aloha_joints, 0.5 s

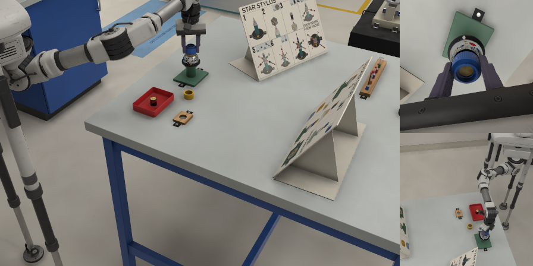R joints 51 108 -91 61 -73 97 139, 838 -210 129, 1 0 -100, -79 61 0, 42. Torso joints 581. Base. Camera -259 -1387 978, 55 56 -62, 72 -70 1
[0.897, 1.891, -1.589, 1.072, -1.277, 1.701, 2.423, 0.38, 0.581, 0.000, 0.000, 0.000]

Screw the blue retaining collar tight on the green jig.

[0.897, 1.914, -1.623, 1.077, -1.242, 1.678, 2.895, 0.29, 0.581, 0.000, 0.000, 0.000]
